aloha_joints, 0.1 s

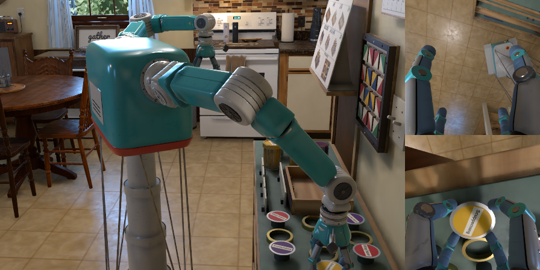R joints 32 99 -81 85 -69 43 68, 267 -667 41, 0 1 -100, -11 99 0, 63, tips 0 -38 123, 38 0 123, 0 38 123, -39 0 123. L joints 78 84 -64 117 -76 92 -7, 390 342 308, 0 0 -100, 53 -85 0, 126, tips 0 73 123, 73 0 123, 0 -73 123, -73 0 123. Torso joints 566. Base. Camera -350 -1399 687, 36 87 -32, 92 -39 -2
[1.362, 1.470, -1.113, 2.040, -1.328, 1.610, -0.129, 1.00, 0.000, 0.073, 0.123, 0.073, 0.000, 0.123, 0.000, -0.073, 0.123, -0.073, 0.000, 0.123, 0.562, 1.722, -1.405, 1.476, -1.198, 0.749, 1.195, 0.50, 0.000, -0.038, 0.123, 0.038, 0.000, 0.123, 0.000, 0.038, 0.123, -0.039, 0.000, 0.123, 0.566, 0.000, 0.000, 0.000]

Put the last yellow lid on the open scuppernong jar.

[1.361, 1.471, -1.113, 2.040, -1.328, 1.610, -0.130, 1.00, 0.000, 0.073, 0.123, 0.073, 0.000, 0.123, 0.000, -0.073, 0.123, -0.073, 0.000, 0.123, 0.577, 1.743, -1.396, 1.508, -1.216, 0.768, 1.185, 0.48, 0.000, -0.037, 0.123, 0.036, 0.000, 0.123, 0.000, 0.036, 0.123, -0.036, 0.000, 0.123, 0.566, 0.000, 0.000, 0.000]
